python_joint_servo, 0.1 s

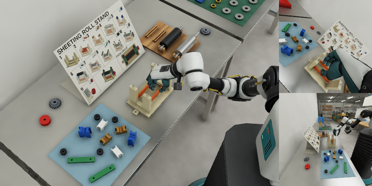R joints 5 32 138 15 -100 35, 412 -326 170, 7 1 -100, 95 -29 6, 18, tips 15 30 124, 21 63 125, 4 63 125, -12 64 121, -27 66 109. Torso joints 344. Base. Camera 423 441 1233, 5 -57 -82, -100 -7 0
arm.servo_j([0.090, 0.552, 2.415, 0.271, -1.746, 0.618])
arm.gripper.move(0.018)
arm.move_thumb(0.015, 0.030, 0.124)
arm.move_index(0.021, 0.063, 0.125)
arm.move_middle(0.004, 0.063, 0.125)
arm.move_ring(-0.012, 0.064, 0.121)
arm.move_little(-0.027, 0.066, 0.109)
torso.move(0.344)
base.move(0.000, 0.000, 0.000)

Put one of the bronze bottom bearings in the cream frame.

arm.servo_j([0.085, 0.567, 2.409, 0.280, -1.734, 0.629])
arm.move_ring(-0.012, 0.063, 0.121)
base.move(-0.028, 0.033, 0.055)
